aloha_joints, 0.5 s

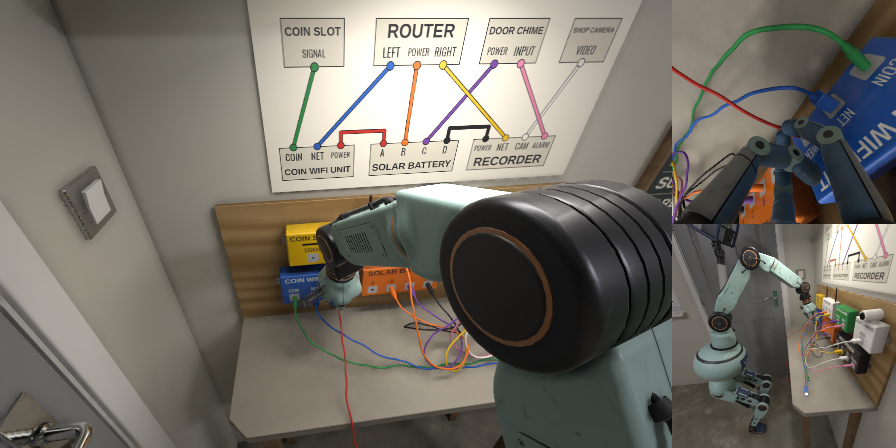R joints -15 22 95 -12 37 23, 549 130 875, 29 0 -96, 96 1 29, 12, tips 0 28 100, 6 2 144, -7 3 144. Torso joints 159. Base. Head -8 34. Camera 69 198 1428, 82 -11 -56, -13 -99 0
[-0.265, 0.386, 1.658, -0.215, 0.638, 0.402, 0.09, 0.000, 0.028, 0.100, 0.006, 0.002, 0.144, -0.007, 0.003, 0.144, 0.159, 0.000, 0.000, 0.000, -0.132, 0.595]

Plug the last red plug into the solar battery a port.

[-0.266, 0.383, 1.660, -0.216, 0.637, 0.404, 0.21, 0.000, 0.028, 0.101, 0.018, 0.010, 0.146, -0.018, 0.010, 0.146, 0.159, 0.000, 0.000, 0.000, -0.131, 0.597]
